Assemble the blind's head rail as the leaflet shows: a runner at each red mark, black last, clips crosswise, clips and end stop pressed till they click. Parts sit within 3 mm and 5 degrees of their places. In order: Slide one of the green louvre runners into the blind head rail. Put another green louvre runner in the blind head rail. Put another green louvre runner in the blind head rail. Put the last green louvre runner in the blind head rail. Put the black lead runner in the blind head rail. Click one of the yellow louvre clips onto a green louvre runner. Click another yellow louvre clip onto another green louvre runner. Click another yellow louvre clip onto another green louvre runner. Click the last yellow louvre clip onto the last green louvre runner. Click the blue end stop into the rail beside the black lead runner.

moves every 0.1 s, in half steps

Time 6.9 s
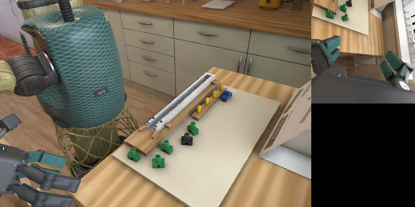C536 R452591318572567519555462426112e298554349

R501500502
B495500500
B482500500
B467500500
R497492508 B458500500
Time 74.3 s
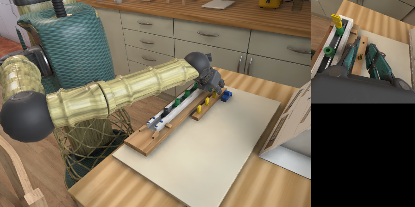C536 R552630447544571555577501437028e424579354

R498520501
R498512501
R500504500
hold
hold
R500500500500500500472
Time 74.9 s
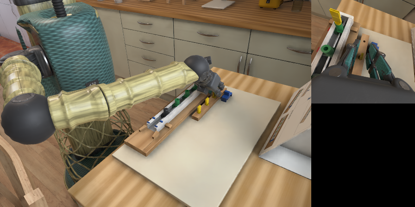C536 R552632447544571555577501437028e424580353

hold
hold
hold
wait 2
R500494500
R500482500
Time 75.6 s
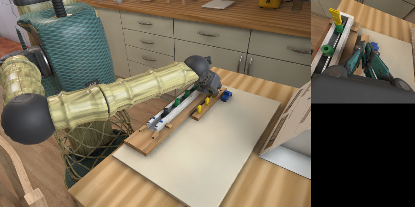C536 R552632447544571555577501437005e424580353

R500466500500502500500
R499454503500506500500
R495450504500516500500
R492458506500526500500
R488466508500534500500
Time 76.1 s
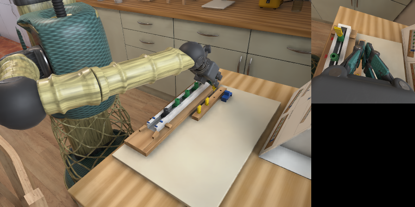C536 R551621448550571549569501428005e421567355

R486476509500536500500
R486482509500536500500
R486488509498536501500
R488490508498536501500
R488490508498536501500
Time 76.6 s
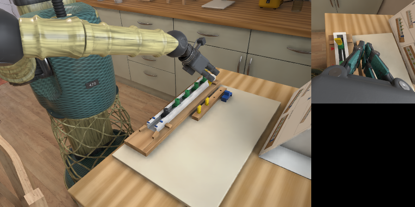C536 R547616450564571529541501409005e417534369

R486492509500538500500
R486494509500538500500
R487494506500538500500
R488496508500536500500
R488496508500536500500
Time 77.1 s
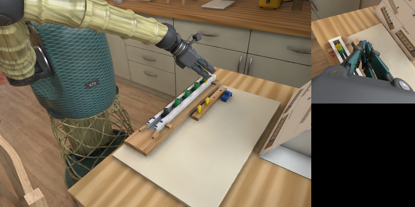C536 R544614452570571506507501400005e419520381

R486496509500538500500
R486496509500538500500
R486498509498536501500
R486498509499536503500
R486496509501538502500
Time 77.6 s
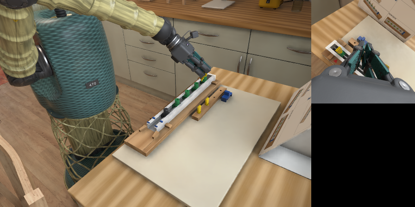C536 R540613454567571481472501404005e424514392

R486498509500538500500
R486500509500536500500
R486502507498534501500
R487506506499532503500
R492510506501526502500
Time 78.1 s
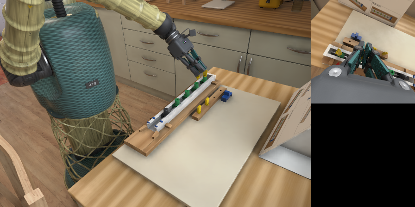C536 R536614456557571460442501418005e431510405

R495514504500516500500
R496514502500508500500
hold
hold
hold
R498502501
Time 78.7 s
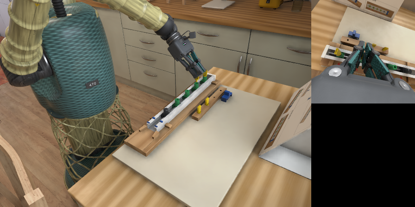C536 R535616456554572456436501423005e434510409

R498506501
R500510500
R501510502
R501510502
R500510500
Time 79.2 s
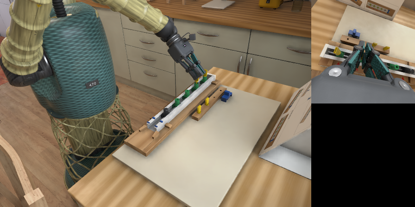C536 R535618456554572456436501423005e435511409

R500510500e503500507
R500510500
R500510500
R500510500
R502514499
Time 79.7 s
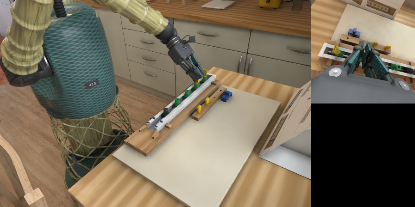C536 R535620456554571456436501423005e436511410

R502520499
R502522499
R502502499500500500500
R502502499501500502500
hold
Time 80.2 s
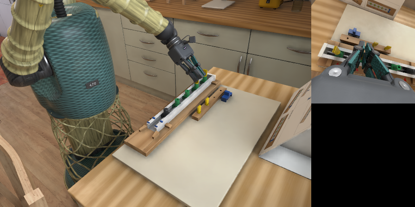C536 R535620456554571455436500423005e436511410

hold
hold
hold
R498498501
R498496501
hold
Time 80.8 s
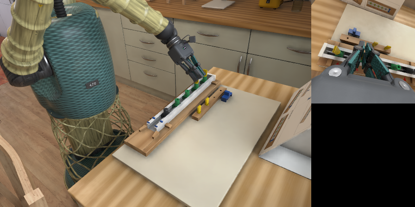C536 R535620456554572455436501423005e436511410

hold
R500498500500500500522
hold
hold
hold
R500498500
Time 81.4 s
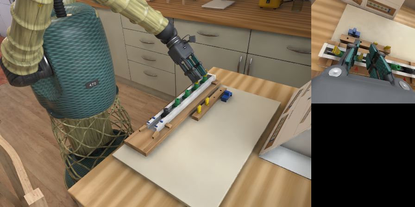C536 R535620456554572455436501423028e436511410

R500486500500498500500
R501474497500494500500
R503468492500484500500
R505468487500474500500
R506476484500468500500
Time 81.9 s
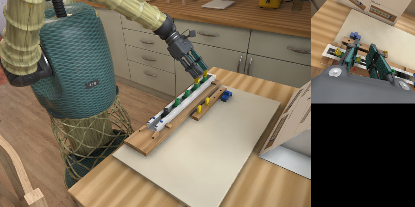C536 R536613455559572462445500416028e429509404

R506486484500464500500
R507494481500462500500
R507498481500462500500
R507500481500462500500
R506502484501462502500
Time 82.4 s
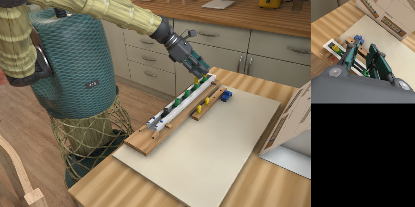C536 R538611450568572484478500402028e419514388

R506502484501464502500
R505504482502464499500
R507506481502462499500
R507506481500462500500
R506506484500462500500
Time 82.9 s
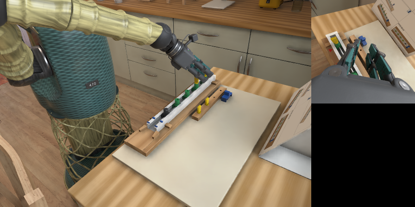C536 R539613445569572509513500401028e411521375

R506506484500462500500
R506506484501464502500
R505508482501464502500
R506508484500462500500
R505510482500462500500
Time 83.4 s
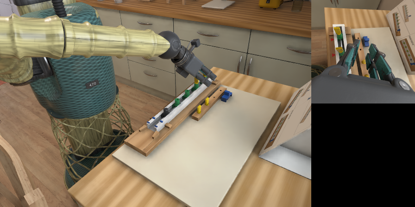C536 R541614441561572533547501412028e408538361

R505512482500462500500
R506516484502462499500
R504524485502466499500
R504530485500470500500
R502530490500478500500
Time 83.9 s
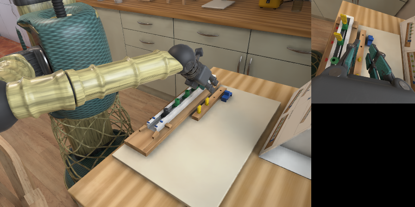C536 R542620436547572551573501432028e410569349

R503528496500488500500
R502516499
hold
R498500501
hold
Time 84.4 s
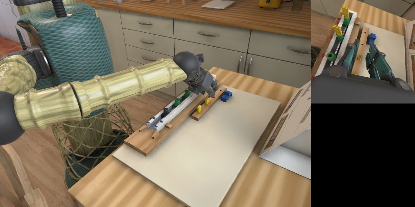C536 R542624435544572554577501436028e411574348

R500502500
R501508502500498500500
R502518504500496500500
R501526502
R500528500
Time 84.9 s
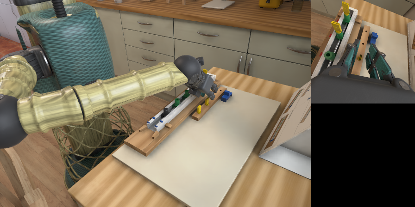C536 R542627436543572555578501437028e411577348

R498526501
R500522500
R500512500
hold
R500500500
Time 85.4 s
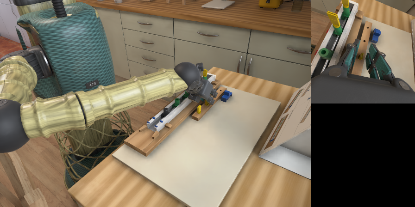C536 R542632436543572555578501437028e412579347

hold
R501500502500500500472
hold
hold
hold
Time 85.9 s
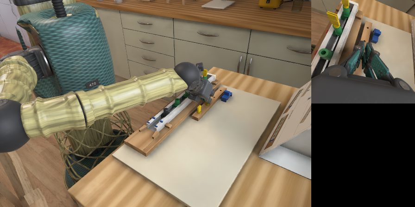C536 R542632436543572555578501437005e412579347

R500498500
R500490500
R500478500
R498462501500504500500
R496450502500508500500
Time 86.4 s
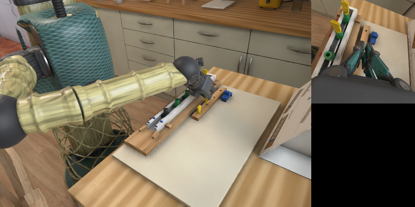C536 R542626436544572554576501435005e411576348

R493452503498520501500
R489462505498530501500
R486472509500534500500
R486480507500536500500
R487486506500536500500e483374548
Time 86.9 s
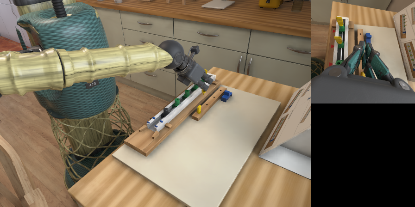C536 R539617437558572538554501416005e406552353

R486486507500536500500e488368563
R486488507498536501500e494372576
R487492506498538501500e498384580
R487494506500538500500
R486494507500538500500
